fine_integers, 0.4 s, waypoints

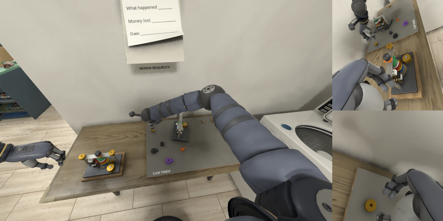R 642 -131 932, -1 -1 -100, 85 -53 0, 34, tips 15 23 124, 24 71 125, 6 71 125, -10 40 66, -21 39 59. L 482 329 1043, 1 -7 -100, -20 98 -7, 18, tips 15 -30 124, 24 -63 126, 6 -63 125, -10 -40 66, -21 -39 60. Base. Camera 130 -29 1509, 71 -27 -65, -35 -94 0
64243,-13054,93242,27418,15281,-236,3358,1518,2265,12403,2367,7117,12520,622,7127,12499,-985,4040,6574,-2097,3892,5935,48250,32927,104331,-3151,31238,-1054,1823,1508,-3004,12449,2397,-6349,12566,597,-6305,12516,-1007,-4002,6588,-2149,-3921,5978,0,0,0

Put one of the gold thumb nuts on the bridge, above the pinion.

64720,-12046,92181,26643,16614,-46,3602,1518,2165,12403,2366,7155,12543,621,7252,12500,-991,4002,6657,-2143,3894,6005,48259,32906,104385,-3149,31236,-1057,1831,1523,-2998,12452,2397,-6384,12565,596,-6367,12520,-1009,-4007,6604,-2125,-3921,5979,-1,0,1
